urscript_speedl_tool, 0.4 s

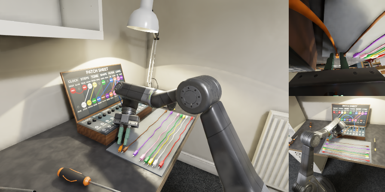R -75 417 562, -12 74 -66, 98 0 -18, 17. Camera 1183, 2 33 94, 100 -5 0

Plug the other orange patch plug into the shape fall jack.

speedl(in_tool([-0.029, 0.001, 0.033, 0.00, 0.00, 0.00]), a=5)
rq_move(216)
